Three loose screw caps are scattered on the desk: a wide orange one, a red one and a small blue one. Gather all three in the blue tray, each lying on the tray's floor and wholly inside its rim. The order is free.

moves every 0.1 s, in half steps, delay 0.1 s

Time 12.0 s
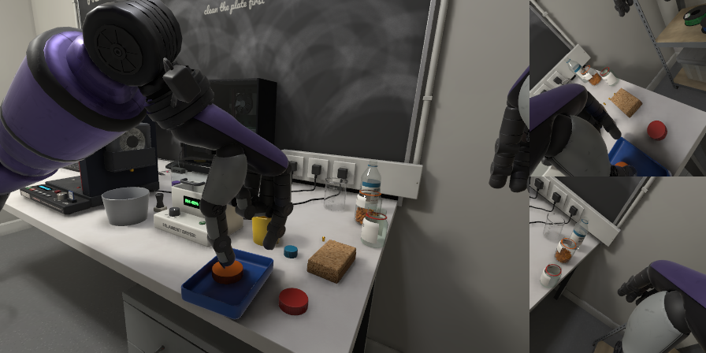C514 R598525348500600500550500587168t526482716i537682718m507683719r478684713l451681680e574529226 L500555350498600501420499440038t526463718i526373719m511423625r483429611l462431599e368530365

L585512449499522496500m500500504l501500503e552490486
L559524464498516494500m500500503r500500503l501500502
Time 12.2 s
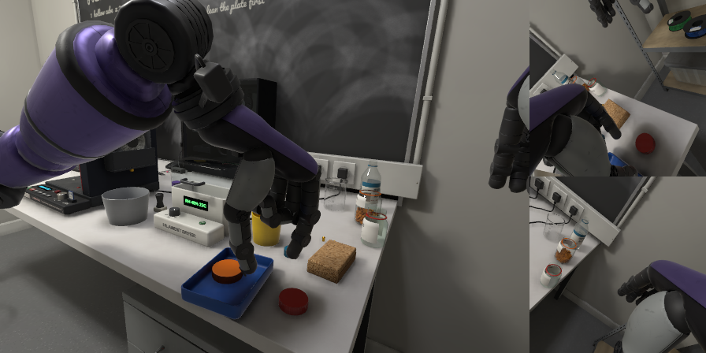C514 R598525348500600500550500587168t526482716i537682718m507683719r478684713l451681680e574529226 L507556346497600501417498445038t526463718i526373719m511423626r483429613l462429600e372529364

L531528479499510492500l501501502
L510520492m500500502
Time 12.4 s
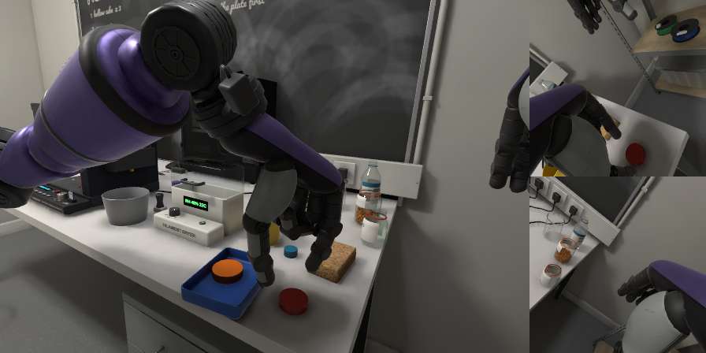C514 R599526348500600500550500587168t526482716i537682718m507683719r478684713l451681680e574529226 L513560342497600500413497450038t526463718i526373719m511424629r483429615l462430602e378528362

Ll501501502
L497500499
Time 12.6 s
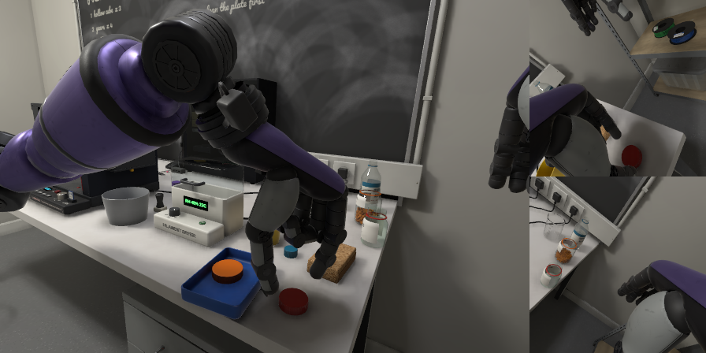C514 R598525348500600500549500587168t526482716i537682718m507683719r478684713l451681680e574529226 L514561342499600500413499451038t526463718i526373719m511424629r483429615l463431603e377529362

Ll500501501
hold
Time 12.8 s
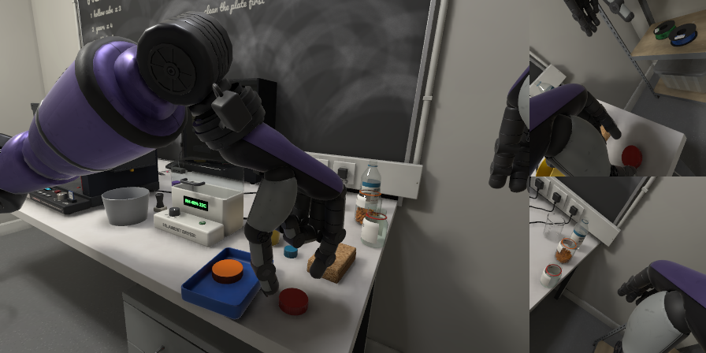C514 R598525348500600500549500587168t526482716i537682718m507683719r478684713l451681680e574529226 L514561342500600500413500450038t526463718i526373719m511424630r483429616l463431604e376530362

L499498498500500500500
L499504498
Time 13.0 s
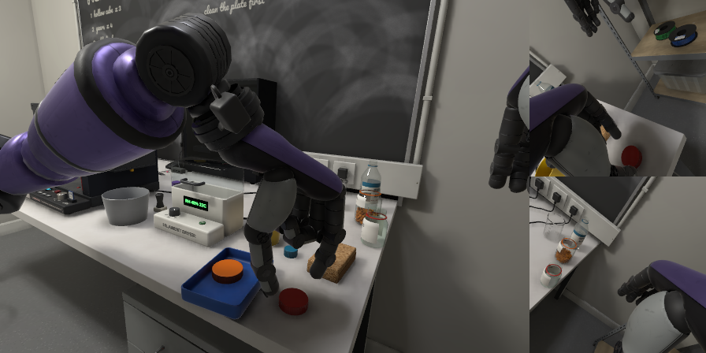C514 R598525348500600500549500587168t526482716i537682718m507683719r478684713l451681680e574529226 L514561342500600500413500450038t526463718i526373719m511424630r483429615l462432604e375530361

L499516498
L499528498
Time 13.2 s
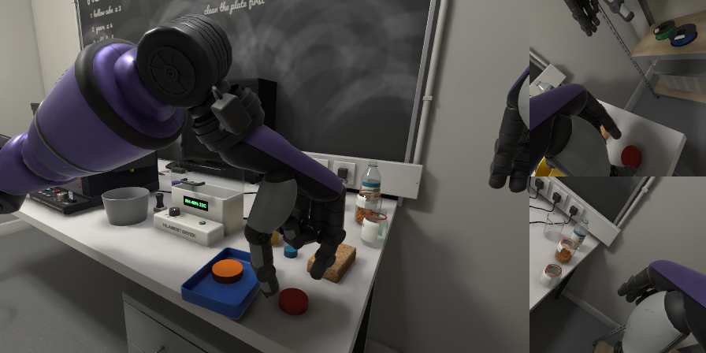C514 R598525348500600500549500587168t526482716i537682718m507683719r478684713l451681680e574529226 L514562342500600500413500450038t526463718i526373719m511424630r483429615l462432604e376530361

L498534501
L500530500
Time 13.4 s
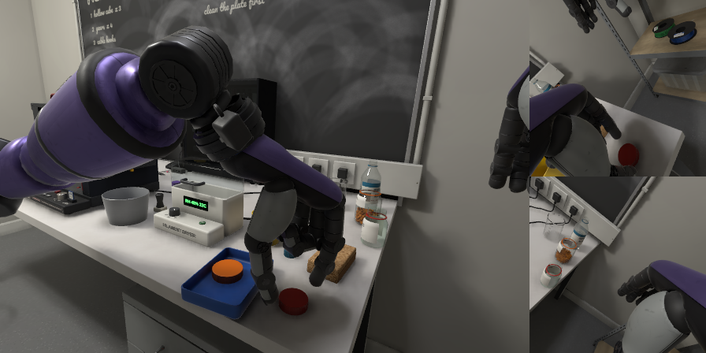C514 R598525348500600500549500587168t526482716i537682718m507683719r478684713l451681680e574529226 L514566342500600500413500450038t526463718i526373719m511424630r483429615l462432604e374532360

L499520498
L499510496
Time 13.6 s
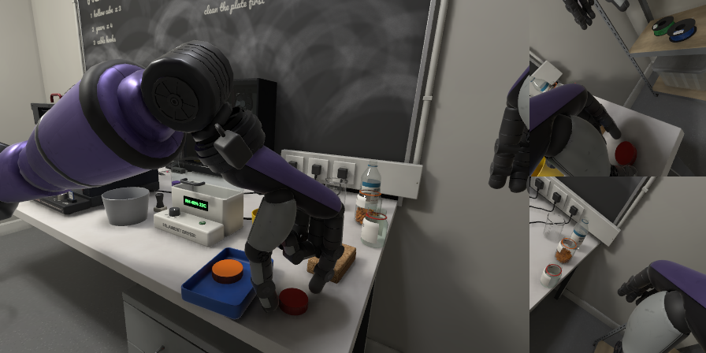C514 R598525348500600500549500587168t526482716i537682718m507683719r478684713l451681680e574529226 L514569343500600500413500450038t526463718i526373719m511424630r483429615l462432604e373533360

hold
hold
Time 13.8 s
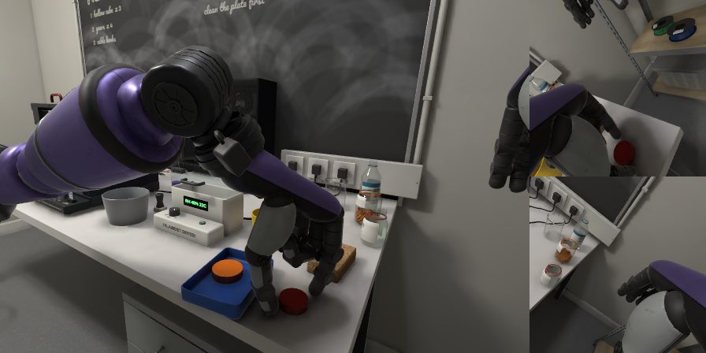C514 R598525348500600500549500587168t526482716i537682718m507683719r478684713l451681680e574529226 L514569342500600500413500450038t526463718i526373719m511424630r483429615l462432604e373533359

hold
Lt500493500i500504500
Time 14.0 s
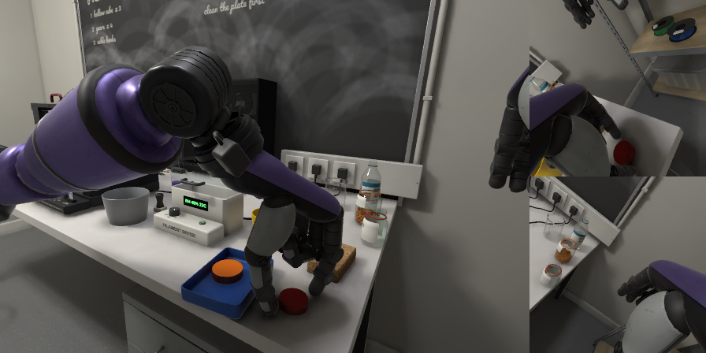C514 R598525348500600500549500587168t526482716i537682718m507683719r478684713l451681680e574529226 L514569342500600500413500450038t526463718i526373719m511424630r483429615l462432604e373534359

Lt500492500i500505500
Lt500493500i500505500
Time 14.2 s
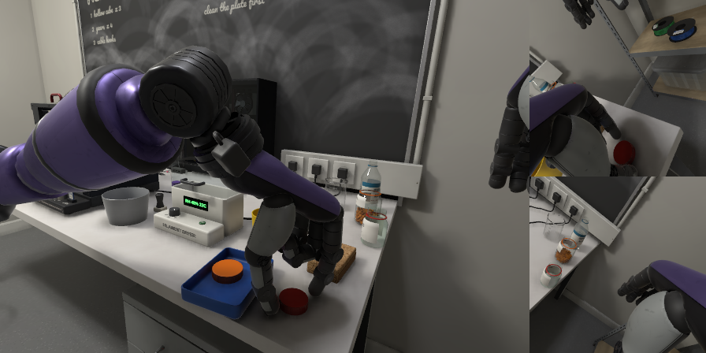C514 R598525348500600500549500587168t526482716i537682718m507683719r478684713l451681680e574529226 L514569342500600500413500450034t527459718i526374720m511424630r483429615l462432604e373534359

Lt500494500i500506500
Lt500495500i500506500
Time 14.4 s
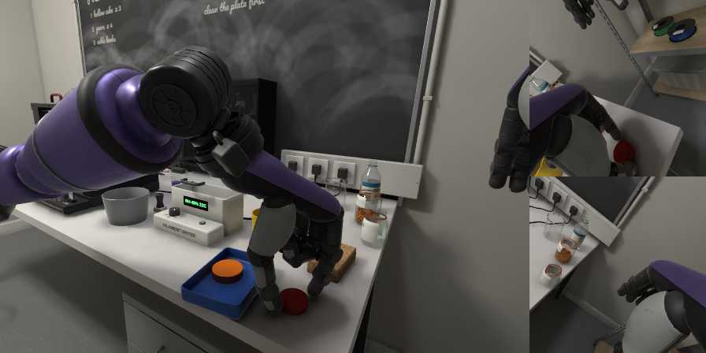C514 R598525348500600500549500587168t526482716i537682718m507683719r478684713l451681680e574529226 L514569342500600500413500450028t527455718i526376720m511424630r483429615l462432604e373534359

Lt500495500i500506500
Lt500496500i500506500
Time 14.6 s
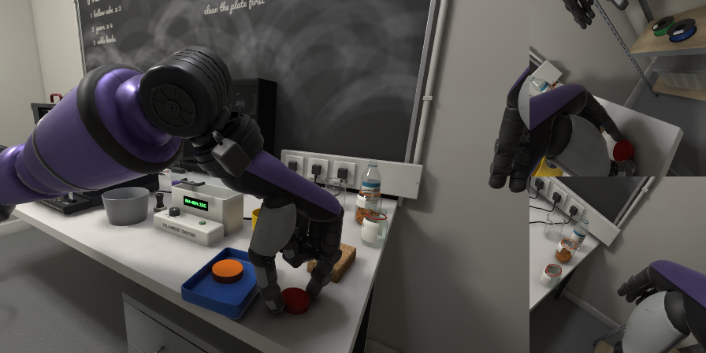C514 R598525348500600500549500587168t526482716i537682718m507683719r478684713l451681680e574529226 L514569342500600500413500450023t526451718i526380720m511424630r483429615l462432604e373534359

Lt500500499i500503499l501500500
Lt501496499i501508498m499500497r500500497l501500498
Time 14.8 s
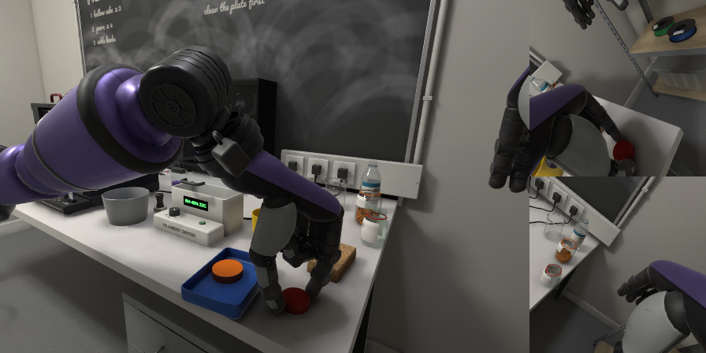C514 R598525348500600500549500587168t526482716i537682718m507683719r478684713l451681680e574529226 L514569342500600500413500450022t526451718i526381720m511424630r483429615l462432604e373534359

Lt501490497i501511497m500501494r500500495l501499495
L497496499t501488497i501511497r500500495
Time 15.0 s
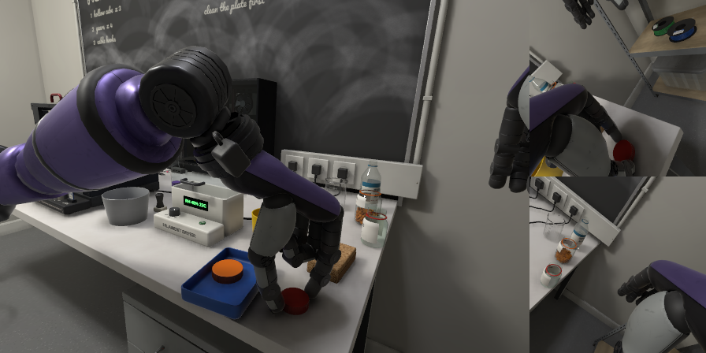C514 R598525348500600500549500587168t526482716i537682718m507683719r478684713l451681680e574529226 L514569342500600500413500450022t526451717i527382719m511424628r483429614l463432603e373534359

L497478499m500500494r500500495l501499496
L495456498500502500500m500500494r500499495l501499496
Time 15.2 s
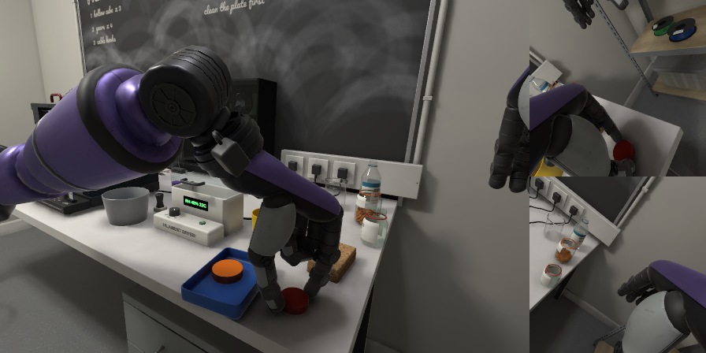C514 R598525348500600500549500587168t526482716i537682718m507683719r478684713l451681680e574529226 L513569342500600500413500450020t527450717i527383719m511425624r483430610l463431599e373534359

L476436499500514500500m500500494r500499495l501499496e494470533
L451432502501526502500m500500495r500499495l501499496e466464550
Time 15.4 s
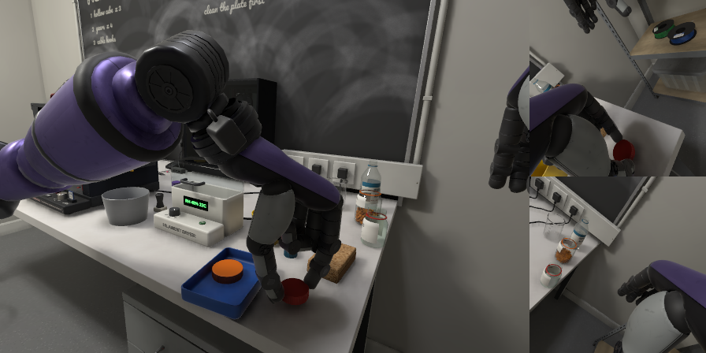C514 R598525348500600500549500587168t526482716i537682718m507683719r478684713l451681680e574529226 L513563342501600500412500452020t527450717i527383719m511424620r483429607l463430596e373532360

L424448509500534500500i501511498m500500495r499499495l500499496
L405476510496540501500m500500495r499499495l500499496
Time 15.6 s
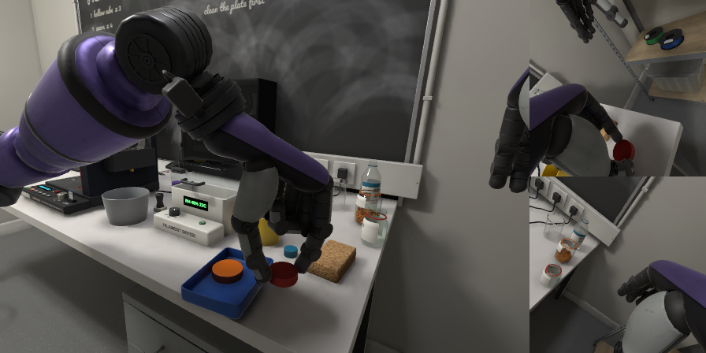C514 R598525348500600500549500587168t526482716i537682718m507683719r478684713l451681680e574529226 L507556343501600502407501462020t527450717i526383719m512424616r483429604l463429594e370529366

L399502510496540501500m500499496r499499496l500499496
L407514511497534503500m500498497r500498497l500499497
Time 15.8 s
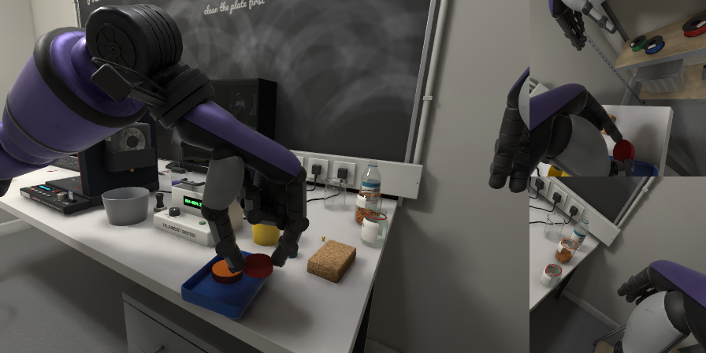C514 R598525348500600500549500587168t526482716i537682718m507683719r478684713l451681680e574529226 L496555344501600502403502477020t527450717i526383719m512424613r483428601l462428591e359527371

L435526504495524504500
L467530502495516504500m500498498r499497499l500499499
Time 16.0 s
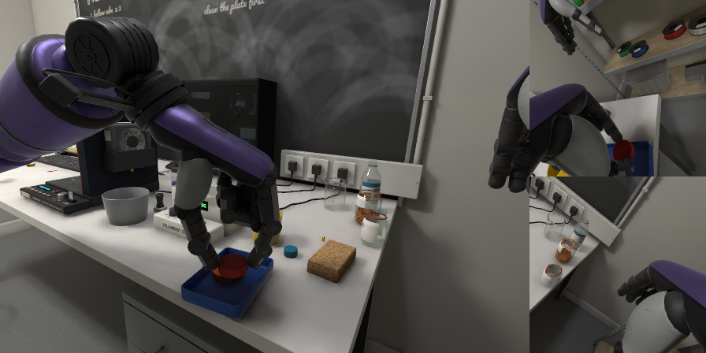C514 R598525348500600500549500587168t526482716i537682718m507683719r478684713l451681680e574529226 L486557345502600502401502489021t527450717i526383719m512423611r483427599l462427589e346527374

L486522501
hold
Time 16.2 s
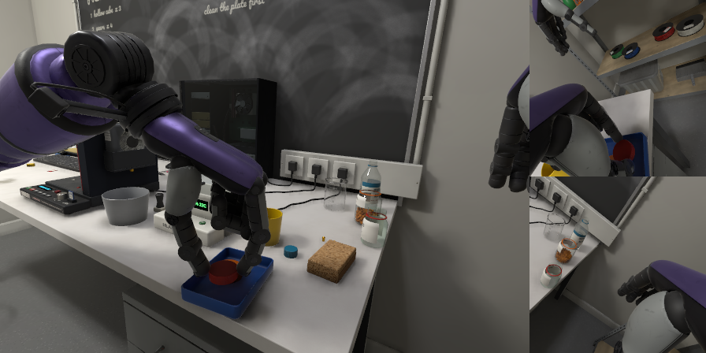C514 R598525348500600500550500587168t526482716i537682718m507683719r478684713l451681680e574529226 L484561345501600500400501495022t527450717i526383719m512421610r482425598l461427589e339527374

hold
hold
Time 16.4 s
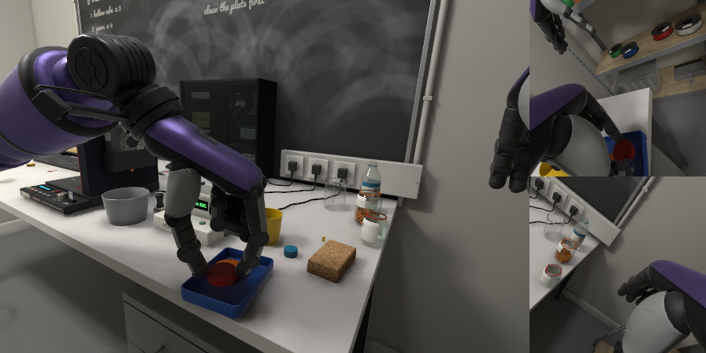C514 R598525348500600500549500587168t526482716i537682718m507683719r478684713l451681680e574529226 L484560345501600500400500494022t527450717i526383719m512421610r482425598l461427589e339527374

L499506496
L497512497
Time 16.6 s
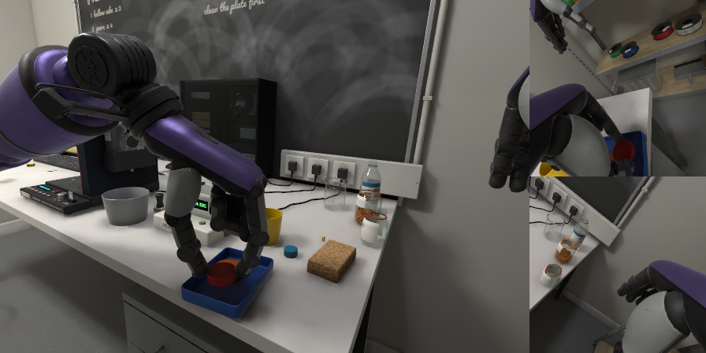C514 R598525348500600500550500587168t526482716i537682718m507683719r478684713l451681680e574529226 L484560345500600500400500494022t527450717i526383719m512421610r482425598l461427589e340527374

L497520497
L499524498
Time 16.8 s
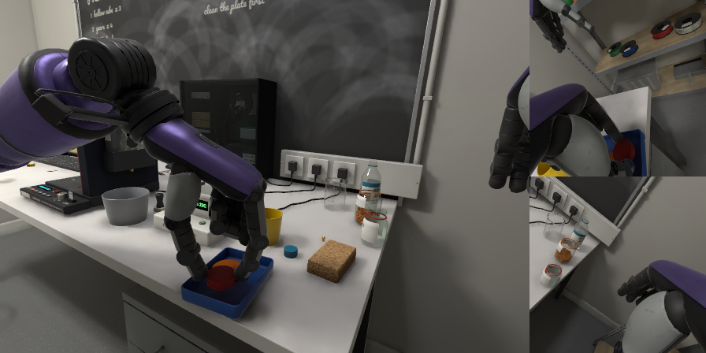C514 R598525348500600500550500587168t526482716i537682718m507683719r478684713l451681680e574529226 L483562345500600500400500494022t527450717i526383719m512421610r482425598l461427589e340528374

L499524498
L499520498
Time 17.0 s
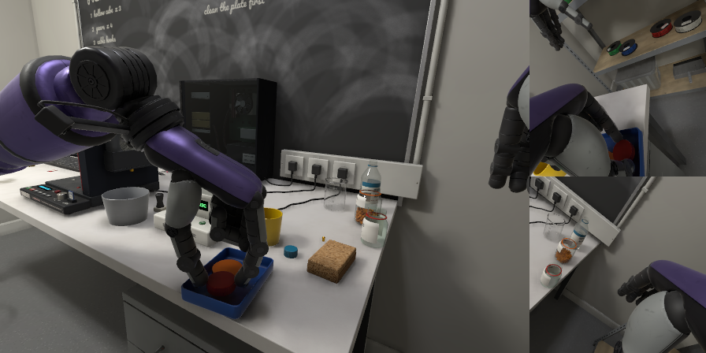C514 R598525348500600500549500587168t526482716i537682718m507683719r478684713l451681680e574529226 L483566345500600500400500494022t527450717i526383719m512421610r482425598l461427589e339529373

L499512498
L499508496
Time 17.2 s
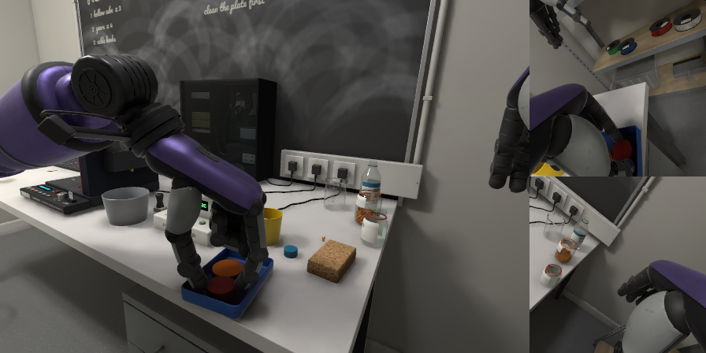C514 R598525348500600500549500587168t526482716i537682718m507683719r478684713l451681680e574529226 L483568345500600500400500494022t527450717i526383719m512421610r482425598l461427589e338530372

hold
hold
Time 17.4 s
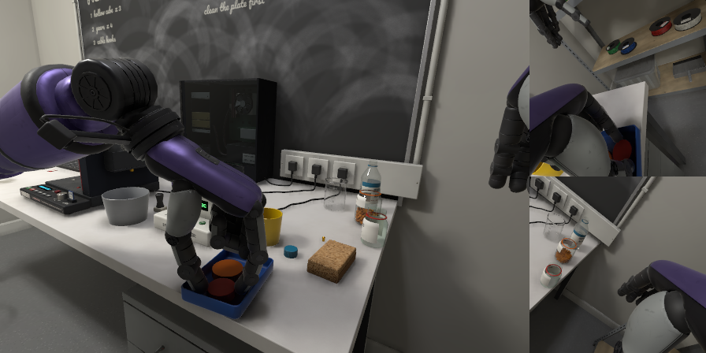C514 R598525348500600500549500587168t526482716i537682718m507683719r478684713l451681680e574529226 L483568345500600500400500494022t527450717i526383719m512421610r482425598l461427589e338530372

hold
Lt500494499i501505499
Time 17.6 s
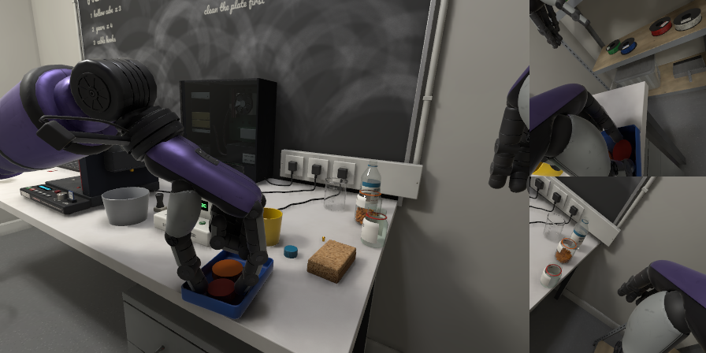C514 R598525348500600500549500587168t526482716i537682718m507683719r478684713l451681680e574529226 L483568345500600500400500494022t527450717i526383719m512421610r482425598l461427589e337530372

Lt500501500i500501500l500500501
Lt500502500i500499500l500500501
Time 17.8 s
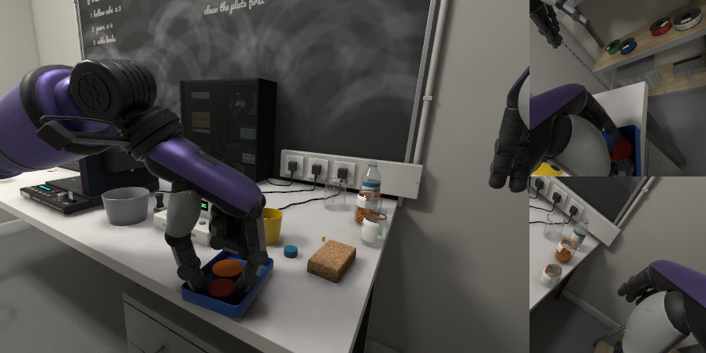C514 R598525348500600500549500587168t526482716i537682718m507683719r478684713l451681680e574529226 L483568345500600500400500494023t526451717i526382719m512421610r482425598l461427589e337530372

Lt500502500i500497500l501500500
Lt500502500i500497500l501500499
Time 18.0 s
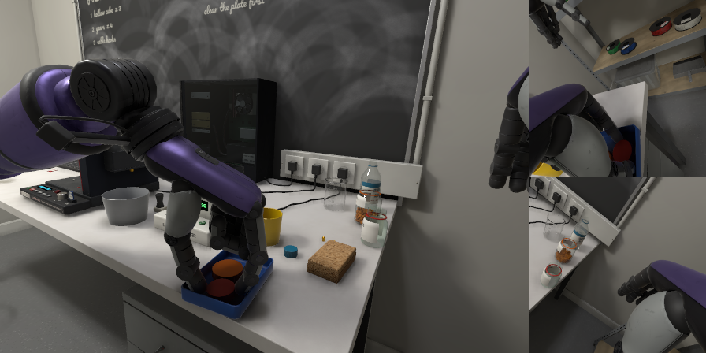C514 R598525348500600500549500587168t526482716i537682718m507683719r478684713l451681680e574529226 L483568345500600500400500494026t526453717i526381719m512421610r482425599l461427589e337530372

hold
Lt500502500m500500501r500501501l500500501
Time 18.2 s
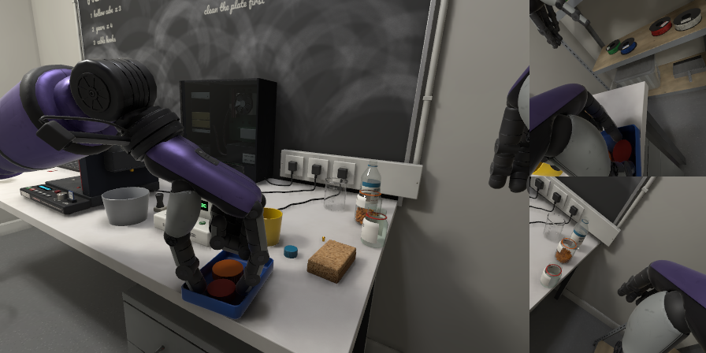C514 R598525348500600500549500587168t526482716i537682718m507683719r478684713l451681680e574529226 L483568345500600500400500494027t526453717i526379719m512421610r482425598l461427589e337530372

hold
L499488498t500502500m500502508r501502506l500500504
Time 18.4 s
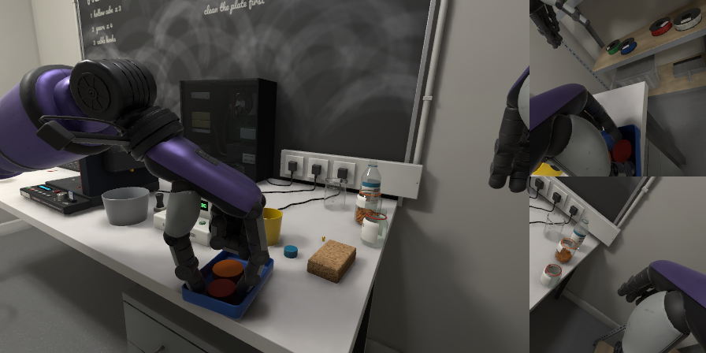C514 R598525348500600500549500587168t526482716i537682718m507683719r478684713l451681680e574529226 L483568345500600500400500494028t526454717i526379719m512421610r482426599l460427589e337530372

L499470498t500502500m500501509r501502508l501504508
L507452508500498500500t500502500m499502512l501502506
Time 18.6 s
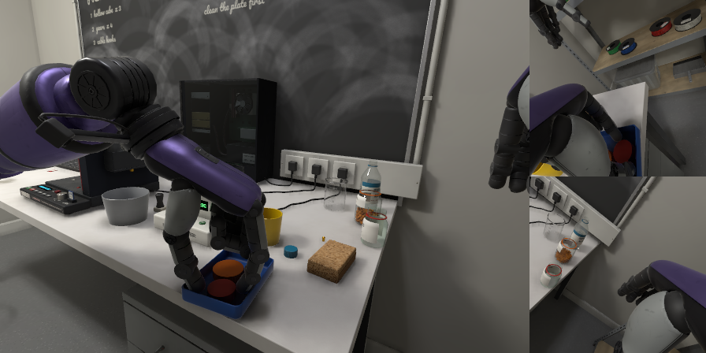C514 R598525348500600500549500587168t526482716i537682718m507683719r478684713l451681680e574529226 L483567345500600500400500494028t526455717i526379719m512423615r483427603l460427592e338530372

L520438522500494500500m499501509r500500506
L536444542501488502500t500502500m500501508r500499505l502502505
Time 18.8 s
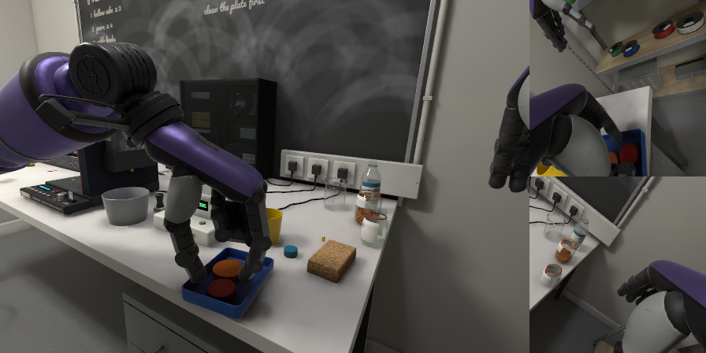C514 R598525348500600500549500587168t526482716i537682718m507683719r478684713l451681680e574529226 L485561346501600500400501493029t526456717i526378719m511424622r483428607l461429597e339528373

L552464557501484502500t500501501m500500504r499500504l502503505
L561484568500480500500m500500504r499500503l502502505e558476510
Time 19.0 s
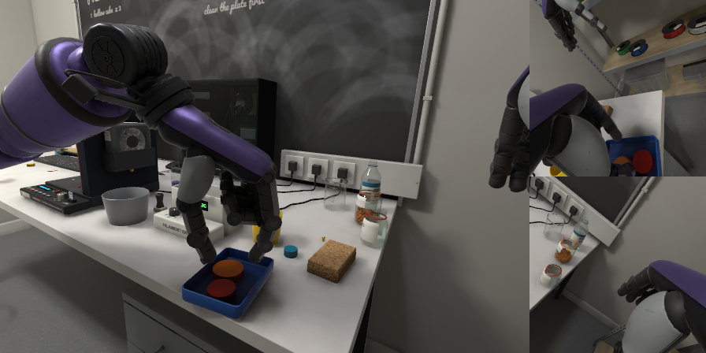C514 R598525348500600500550500587168t526482716i537682718m507683719r478684713l451681680e574529226 L489556352500600500401500487030t526457717i526378719m511424626r483427611l462431600e344525375

L565492573502478499500r500501503l501500503
L564496574504478499500m500499502
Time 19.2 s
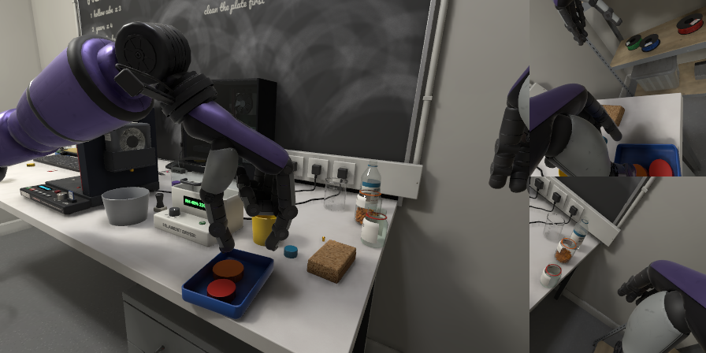C514 R598525348500600500550500587168t526482716i537682718m507683719r478684713l451681680e574529226 L496555360499600499402498480030t526458718i526378719m511425628r482428613l463432602e351523377

L563498572503478497500r500501502l500500502
L561506568504478494500r500501501l500500501
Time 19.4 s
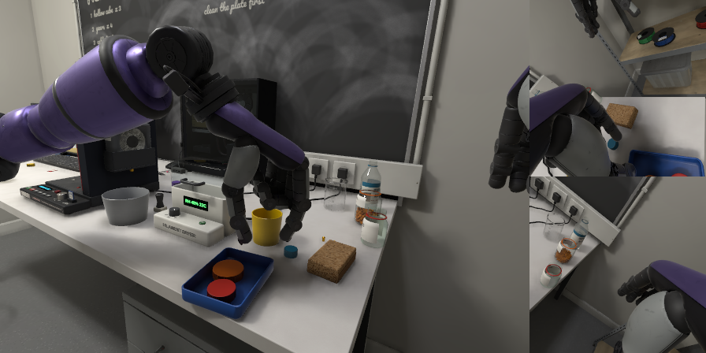C514 R598525348500600500550500587168t526482716i537682718m507683719r478684713l451681680e574529226 L503555368498600498404497472030t526458718i526378719m511424629r483428614l463432604e357520377

L558516565504480494500
L544524551507484495500
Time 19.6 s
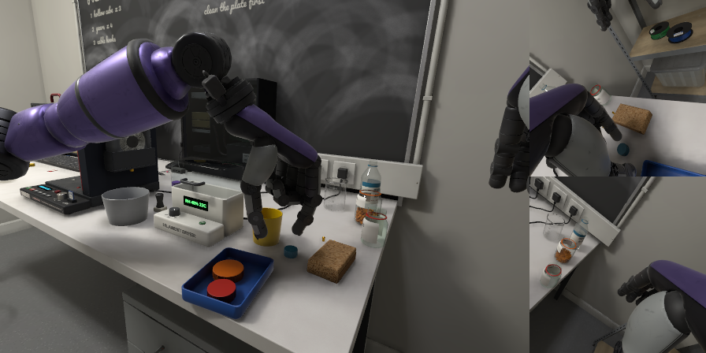C514 R598525348500600500550500587168t526482716i537682718m507683719r478684713l451681680e574529226 L510556375498600497406497465030t526458718i526378719m511424629r483429615l463432604e363519376

L525526531506490493500
L509520512506494493500
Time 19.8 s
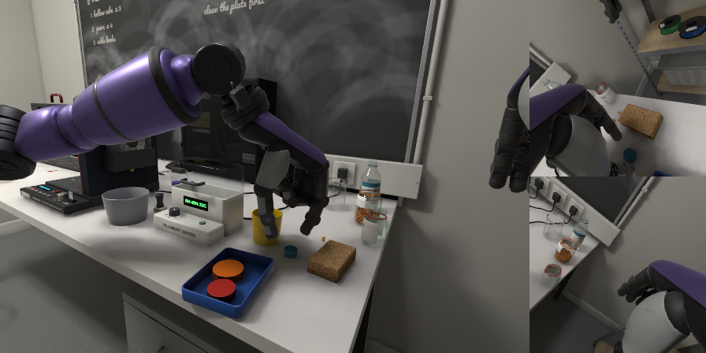C514 R599526348500600500550500587168t526482716i537682718m507683719r478684713l451681680e574529226 L515559381498600498408497460030t526457718i526378719m511424629r483429615l463432604e368519375

L501510502
L499502498
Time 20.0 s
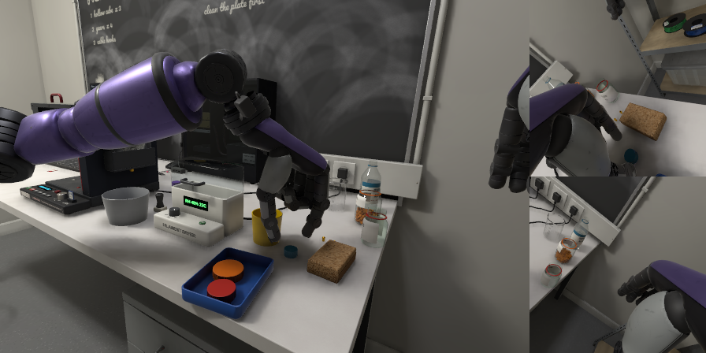C514 R598525348500600500549500587168t526482716i537682718m507683719r478684713l451681680e574529226 L516560381499600498409498459030t526457718i526378719m511424629r483429615l463432604e368519374

R499498498
hold
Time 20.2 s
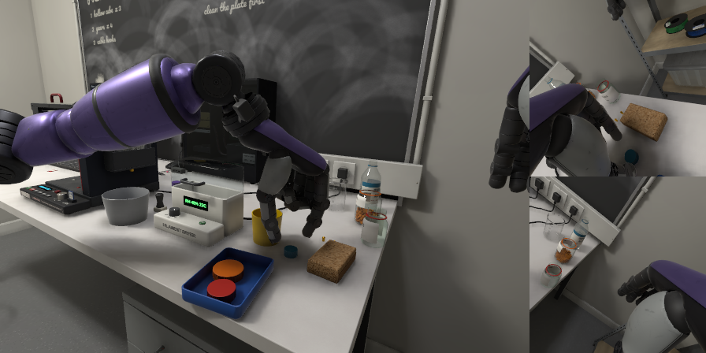C514 R598525348500600500550500587168t526482716i537682718m507683719r478684713l451681680e574529226 L516561381500600499409499459030t526457718i526378719m511424629r483429615l463432604e367520374

hold
L500510500
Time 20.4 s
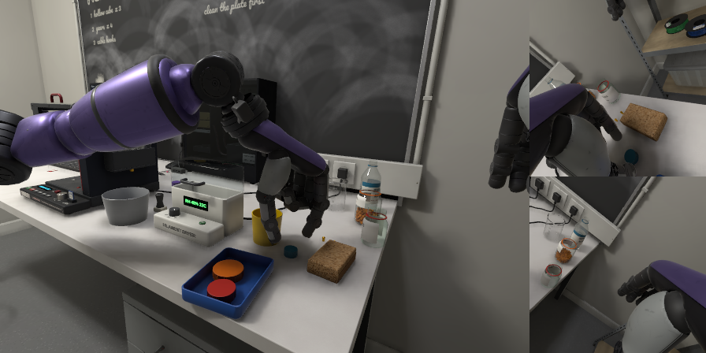C514 R598525348500600500549500587168t526482716i537682718m507683719r478684713l451681680e574529226 L516561381500600500409500459030t526457718i526378719m511424629r483429615l463432604e367520374

L498522501
L498530501
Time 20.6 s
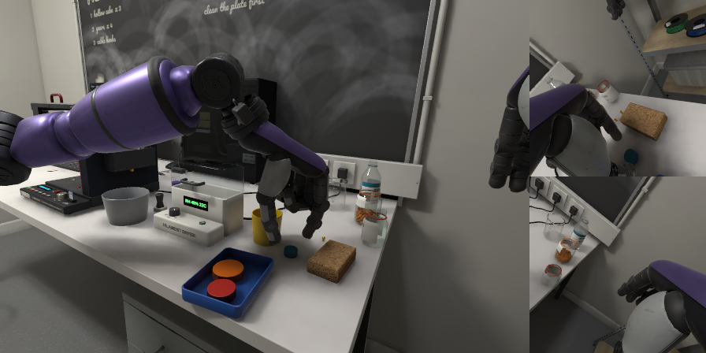C514 R598525348500600500549500587168t526482716i537682718m507683719r478684713l451681680e574529226 L516562382500600500409500459030t526457718i526378719m511424629r483429615l463432604e367521374

L499530498
L499524498
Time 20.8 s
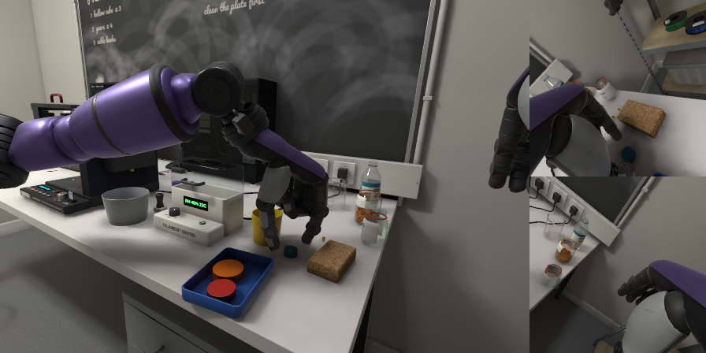C514 R598525348500600500550500587168t526482716i537682718m507683719r478684713l451681680e574529226 L516567382500600500409500459030t526457718i526378719m511424629r483429615l463432604e366523372

L499516496
hold
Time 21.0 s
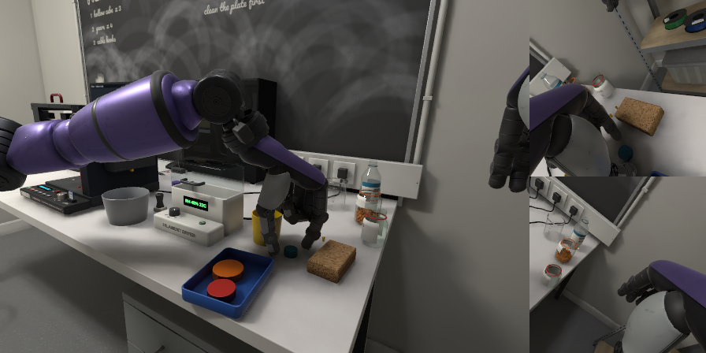C514 R598525348500600500550500587168t526482716i537682718m507683719r478684713l451681680e574529226 L516569382500600500409500459030t526457718i526378719m511424629r483429615l463432604e366523372

hold
hold
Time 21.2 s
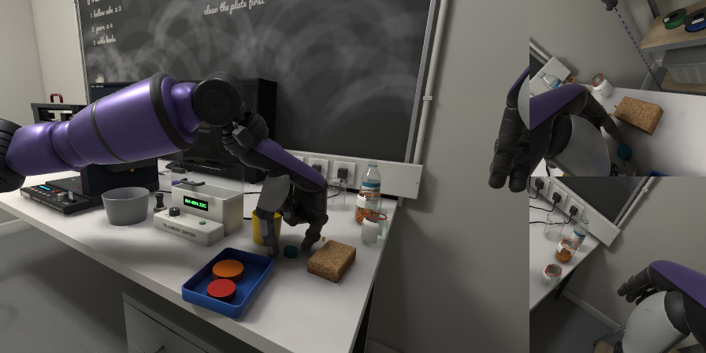C514 R598525348500600500549500587168t526482716i537682718m507683719r478684713l451681680e574529226 L516569382500600500409500459030t526457718i526378719m511424629r483429615l463432604e366524372

hold
Lt501495500i500504500
Lt501494500
